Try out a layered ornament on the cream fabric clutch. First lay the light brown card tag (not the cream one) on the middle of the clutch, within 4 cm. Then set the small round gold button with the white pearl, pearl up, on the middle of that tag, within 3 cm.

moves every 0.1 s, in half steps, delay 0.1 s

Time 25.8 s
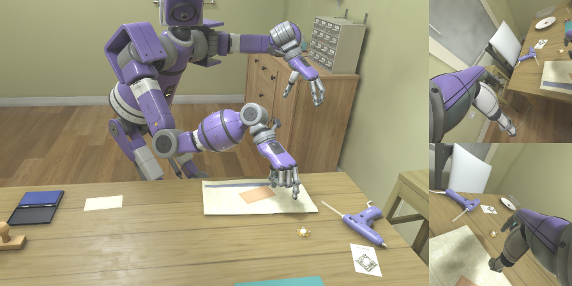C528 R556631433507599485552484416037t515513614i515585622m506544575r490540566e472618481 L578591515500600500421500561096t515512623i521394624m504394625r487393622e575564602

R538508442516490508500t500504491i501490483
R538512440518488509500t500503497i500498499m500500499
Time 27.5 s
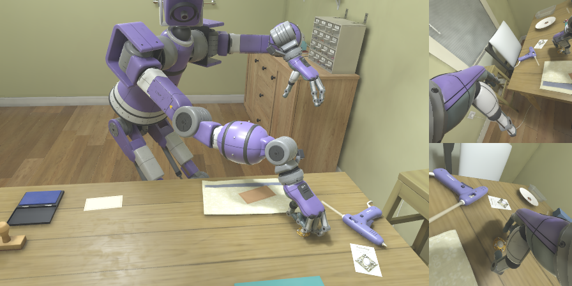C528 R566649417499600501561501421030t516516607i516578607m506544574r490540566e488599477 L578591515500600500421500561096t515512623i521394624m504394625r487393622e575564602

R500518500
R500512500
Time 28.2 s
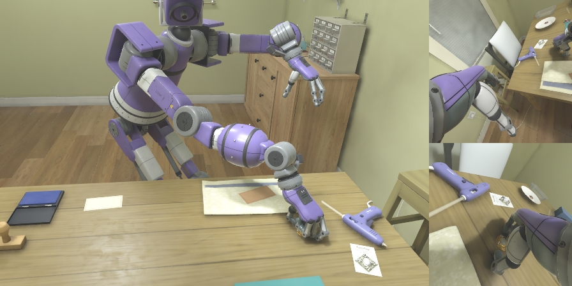C528 R566651417500600500561500421028t516517607i516577607m506544574r490540566e488598477 L578591515500600500421500561096t515512623i521394624m504394625r487393622e575564602

Rt501505500i501496501
Ri500496501
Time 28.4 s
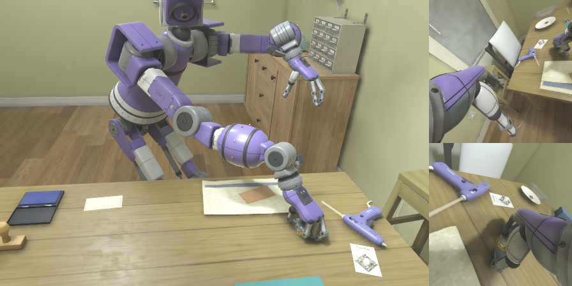C528 R566651417500600500561500421024t516520606i517574607m506544574r490540566e488598477 L578591515500600500421500561096t515512623i521394624m504394625r487393622e575564602

Ri500496501
Rt500501500i500495500
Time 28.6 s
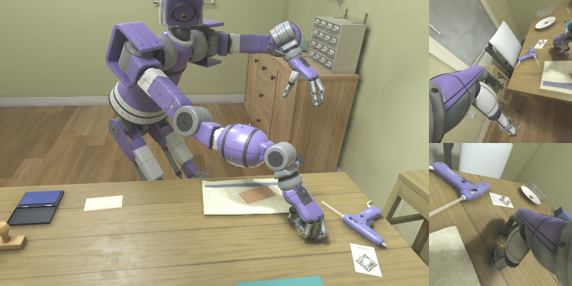C528 R566651417500600500561500421020t517523606i517571607m506544574r490540566e488598477 L578591515500600500421500561096t515512623i521394624m504394625r487393622e575564602

Rt500502500i501495500
Rt500503500
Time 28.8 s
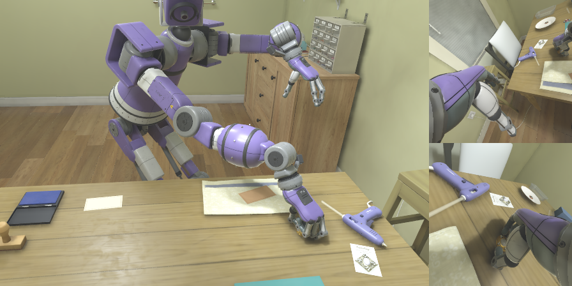C528 R566651417500600500561500421018t517523606i517569607m506544574r490540566e488598477 L578591515500600500421500561096t515512623i521394624m504394625r487393622e575564602

Rt500501500i500499500
Rt500503499i500497499m500500497r500500497
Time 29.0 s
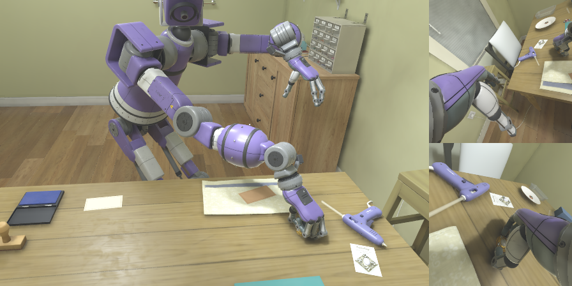C528 R566651417500600500561500421018t517523607i517569607m506544574r490540566e488598477 L578591515500600500421500561096t515512623i521394624m504394625r487393622e575564602

hold
Rt500504499i500496499m500500497r500500497
R498498499i501495499m500500497r500500497
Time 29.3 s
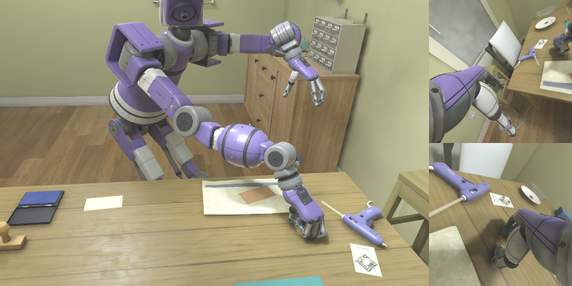C528 R566651417500600500561500421018t517523607i517569607m506544571r490540563e488598477 L578591515500600500421500561096t515512623i521394624m504394625r487393622e575564602

R498492499m500500497
R500484500m500500497r500500497
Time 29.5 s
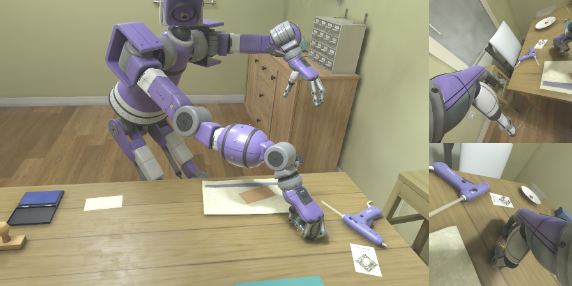C528 R566651417500600500561501421018t517523607i517569608m506544570r490540561e488599477 L578591515500600500421500561096t515512623i521394624m504394625r487393622e575564602

R500480500t500503499i500497499m500500497r500501498
R500474500t500502499
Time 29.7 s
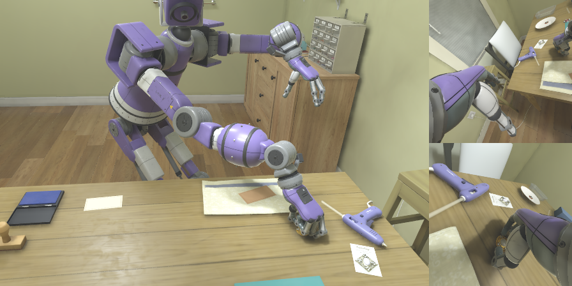C528 R566649417500600500561501421018t517523607i517569608m506544568r490540560e488599477 L578591515500600500421500561096t515512623i521394624m504394625r487393622e575564602

R500472500m500500499r500501500
R500480500m500500501
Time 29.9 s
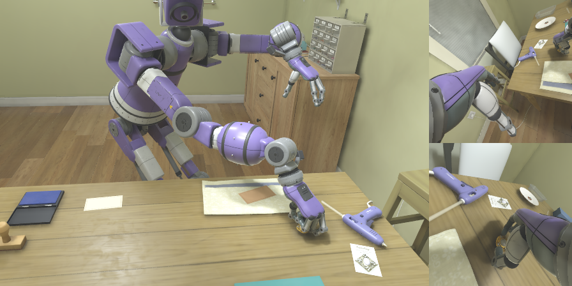C528 R566646417500600500561501421018t517523607i517569608m506544566r490541559e487598476 L578591515500600500421500561096t515512623i521394624m504394625r487393622e575564602

Rr500500501
hold
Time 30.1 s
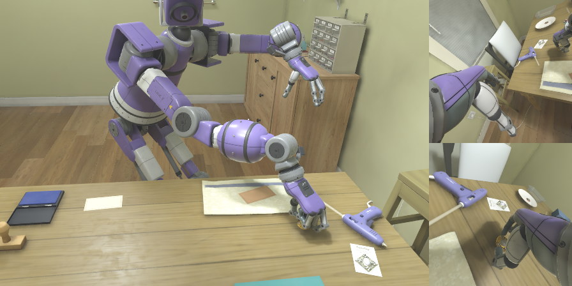C528 R566644417500600500561501421018t517523607i517569608m506544567r490541559e487598476 L578591515500600500421500561096t515512623i521394624m504394625r487393622e575564602

R500500500
R499498502
R493496513
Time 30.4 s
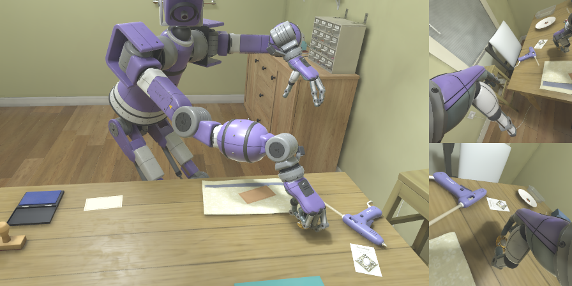C528 R566644417500600500561501421018t517523607i517569608m506544567r490541560e487598476 L578591515500600500421500561096t515512623i521394624m504394625r487393622e575564602

R481492524
R469486541
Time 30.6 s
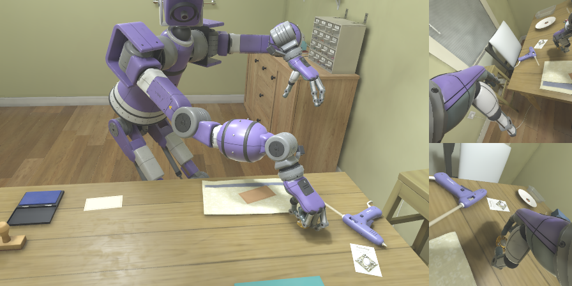C528 R565644419500600500561501421018t517524607i517569608m506544567r490541560e485603477 L578591515500600500421500561096t515512623i521394624m504394625r487393622e575564602

R460484558e447562505
R451488570500494500500
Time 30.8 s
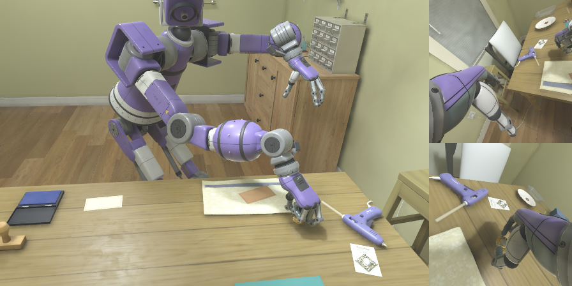C528 R560642425500600500561500421018t517524607i517568608m506544567r490541560e479609477 L578591515500600500421500561096t515512623i521394624m504394625r487393622e575564602

R446492579500488500500t500502499
R443496582502484501500t500504499i501496499r500500499
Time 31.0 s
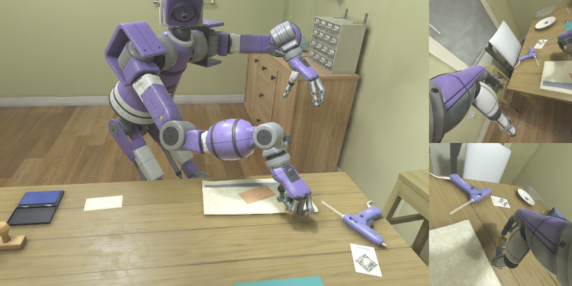C528 R555641433501600499564499423018t517524607i517568608m506544567r490541560e472616479 L578591515500600500421500561096t515512623i521394624m504394625r487393622e575564602

R443498582501484502500i501495499m500500499
R446500579501484502500m500501498r500501498
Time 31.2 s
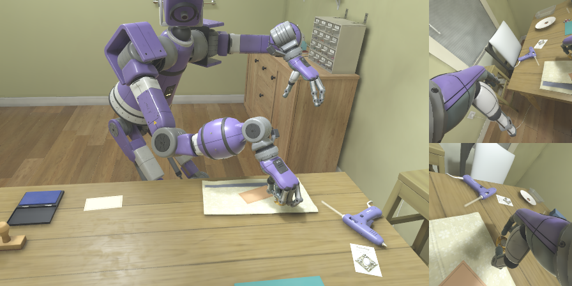C528 R550640440500600499567499426017t517524607i517568608m506544567r490541560e466622481 L578591515500600500421500561096t515512623i521394624m504394625r487393622e575564602

R450502574501486502500t500504498
R460510560504488501500m500500498
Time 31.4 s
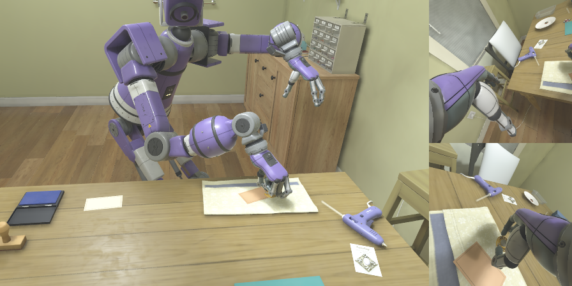C528 R545640448500600499571499430018t517524607i517568608m506544566r490542559e460626483 L578591515500600500421500561096t515512623i521394624m504394625r487393622e575564602

R471520540502492501500m500500499r500500499
R484530521
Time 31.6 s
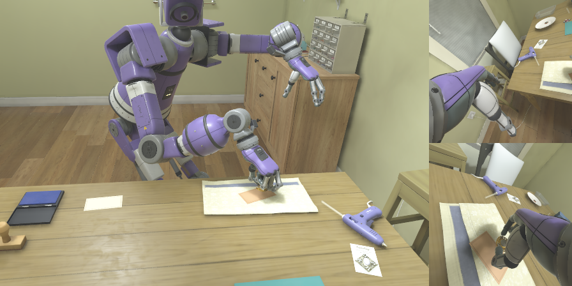C528 R541642454500600500574500433018t517524607i517568609m506544565r490542558e456628485 L578591515500600500421500561096t515512623i521394624m504394625r487393622e575564602

R496536507t500503499i500496498
R500534500t500502499m500500501r500500501
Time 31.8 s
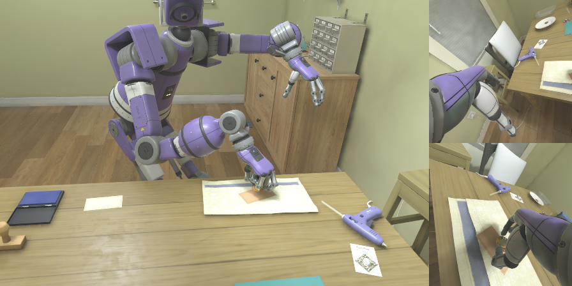C528 R539646456500600500575500433018t517524607i517568609m506545565r490542557e454629486 L578591515500600500421500561096t515512623i521394624m504394625r487393622e575564602

R500526500m500499502r500499502
R499514502
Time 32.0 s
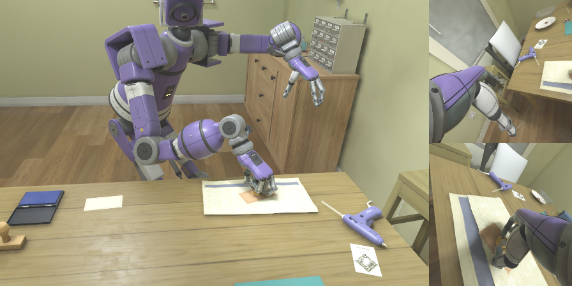C528 R539648456500600500575500433018t517524607i517569608m506544565r490542558e454630487 L578591515500600500421500561096t515512623i521394624m504394625r487393622e575564602

Rm500500502r500500502
hold
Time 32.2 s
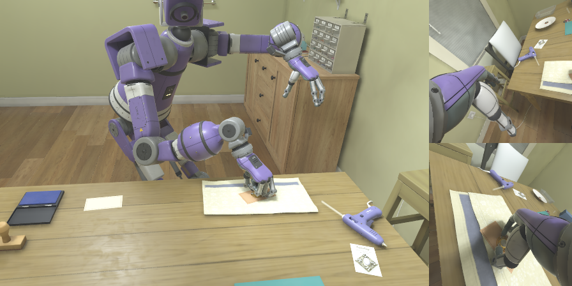C528 R539649456500600500575500433017t517524607i517568608m506544567r490541559e453630487 L578591515500600500421500561096t515512623i521394624m504394625r487393622e575564602

hold
Rt500501499i500498499
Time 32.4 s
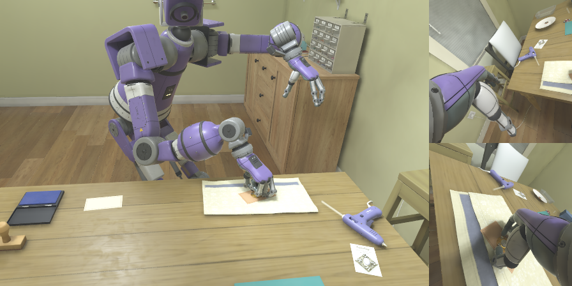C528 R539650456500600500575500433017t517524607i517568608m506544568r490542560e453630487 L578591515500600500421500561096t515512623i521394624m504394625r487393622e575564602

Rt500500501i500499500m500500499r500500499
Rt500499500i500501500
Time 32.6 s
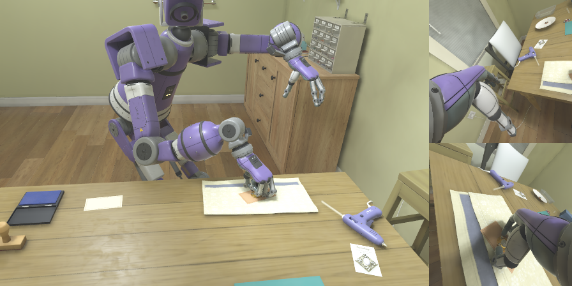C528 R539650456500600500575500433018t517524607i517568608m506544567r490542560e453630487 L578591515500600500421500561096t515512623i521394624m504394625r487393622e575564602

Rt500498500i500502500
Rt500497500i500503500
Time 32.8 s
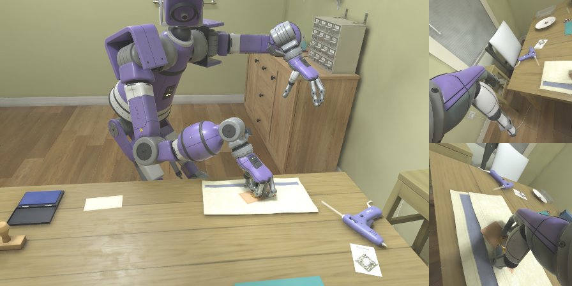C528 R539650456500600500575500433019t517523607i517569608m506544567r490542559e453630487 L578591515500600500421500561096t515512623i521394624m504394625r487393622e575564602

Rt499494500i499507500m500499503r500499503
Rm500499505r500499504
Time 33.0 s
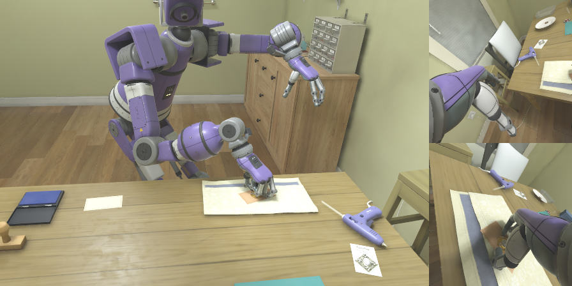C528 R539650456500600500575500433023t517520607i517572608m506544567r490541560e453630487 L578591515500600500421500561096t515512623i521394624m504394625r487393622e575564602

Rt499497500m500500506r500499505
Rr500499504
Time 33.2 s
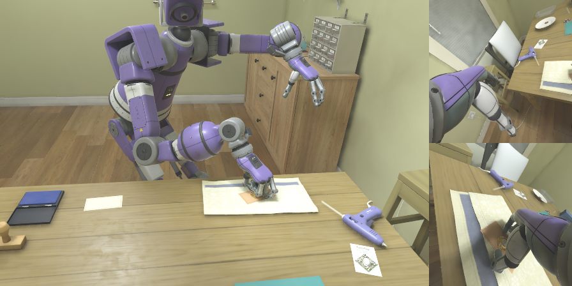C528 R539650456500600500575500433027t516517607i516576608m506543571r490541563e453630487 L578591515500600500421500561096t515512623i521394624m504394625r487393622e575564602

Rm500500503
R501498498
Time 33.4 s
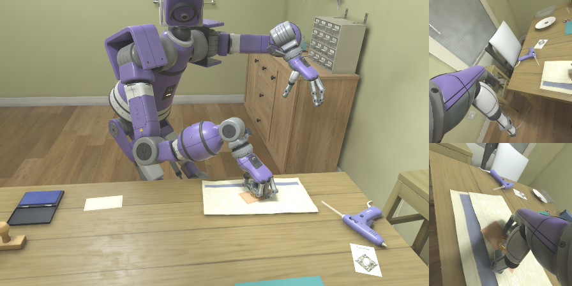C528 R539650456500600500575500433027t516517607i516576608m506543574r490540566e453630487 L578591515500600500421500561096t515512623i521394624m504394625r487393622e575564602

R501494498m500500501
R500488500
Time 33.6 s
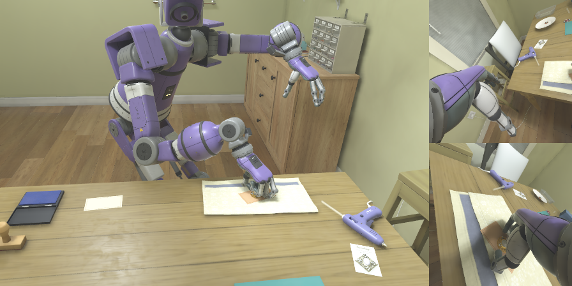C528 R539649456500600500575500433027t516517607i516576608m506543574r490540566e454630487 L578591515500600500421500561096t515512623i521394624m504394625r487393622e575564602

R500480500
R500468500
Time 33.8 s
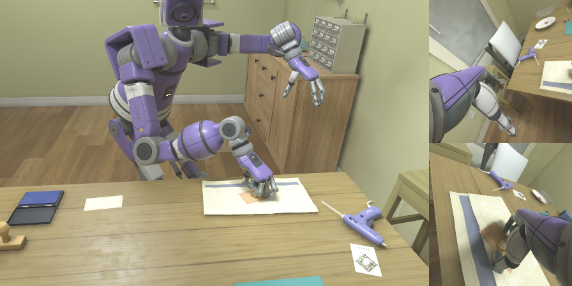C528 R539646456500600500575500433027t516517607i516576608m506544574r490540566e454630486 L578591515500600500421500561096t515512623i521394624m504394625r487393622e575564602

R498454499
R490438499
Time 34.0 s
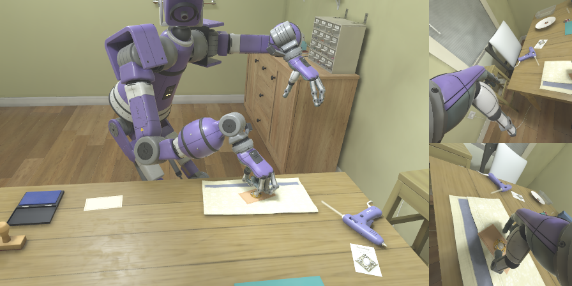C528 R539643456500600500575500433027t516517607i516576608m506544574r490540566e455629485 L578591515500600500421500561096t515512623i521394624m504394625r487393622e575564602

R478424498
R463418499
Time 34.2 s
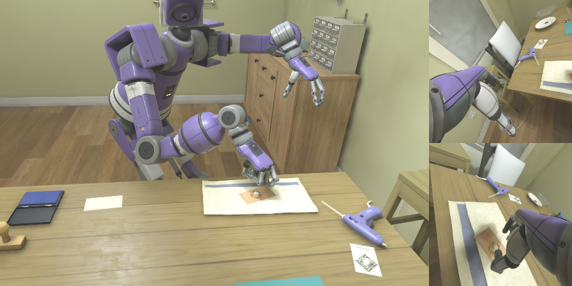C528 R537635456500600500574500433027t516517607i516576608m506544574r490540566e457627483 L578591515500600500421500561096t515512623i521394624m504394625r487393622e575564602

R451422498
R445432498
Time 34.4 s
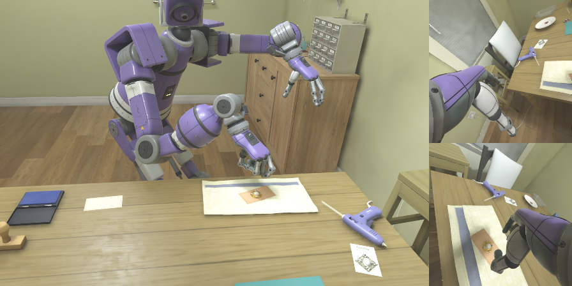C528 R532626456500600500575499433027t516517607i516576608m506544574r490540566e456625480 L578591515500600500421500561096t515512623i521394624m504394625r487393622e575564602

R451446498
R468464498501498502500
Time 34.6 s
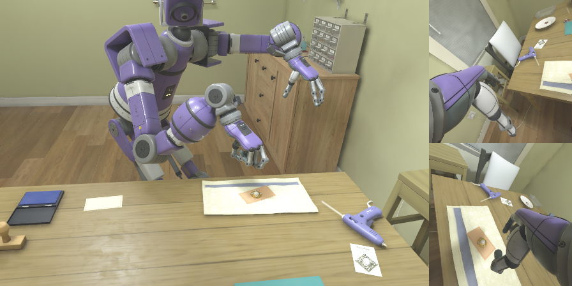C528 R526619455500600500575499433027t516517607i516576608m506544574r490540566e455624478 L578591515500600500421500561096t515512623i521394624m504394625r487393622e575564602

R486484498
hold
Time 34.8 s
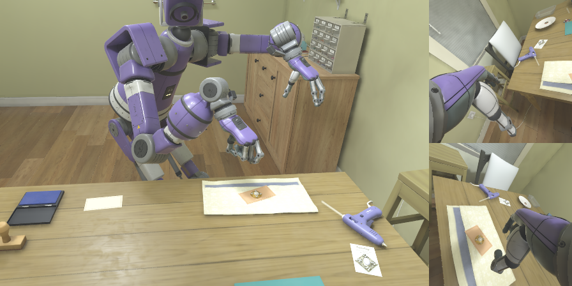C528 R525618455500600500575500434027t516517607i516576608m506544574r490540566e455623477 L578591515500600500421500561096t515512623i521394624m504394625r487393622e575564602

R500500500
hold
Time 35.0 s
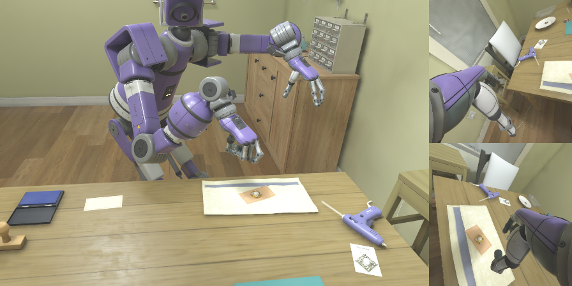C528 R525618455500600500575500434027t516517607i516576608m506544574r490540566e455623477 L578591515500600500421500561096t515512623i521394624m504394625r487393622e575564602

hold
hold
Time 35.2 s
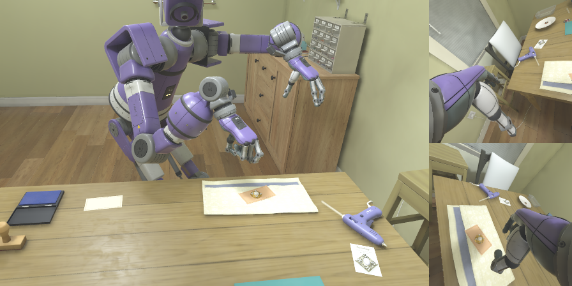C528 R525618455500600500575500434027t516517607i516576608m506544574r490540566e455623477 L578591515500600500421500561096t515512623i521394624m504394625r487393622e575564602

hold
hold
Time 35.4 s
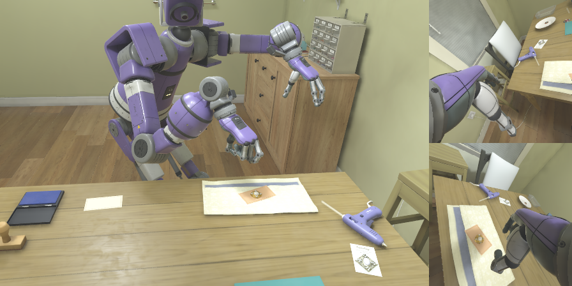C528 R525618455499600500575500434027t516517607i516576608m506544574r490540566e455623477 L578591515500600500421500561096t515512623i521394624m504394625r487393622e575564602

hold
hold
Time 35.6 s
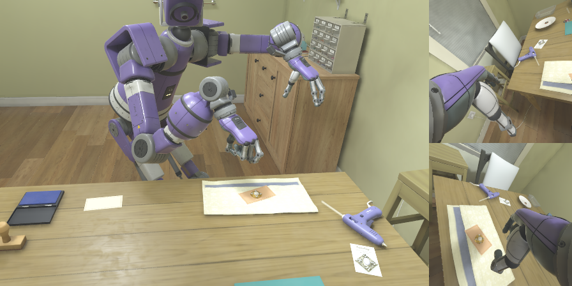C528 R525618455499600500575500434027t516517607i516576608m506544574r490540566e455623477 L578591515500600500421500561096t515512623i521394624m504394625r487393622e575564602

done
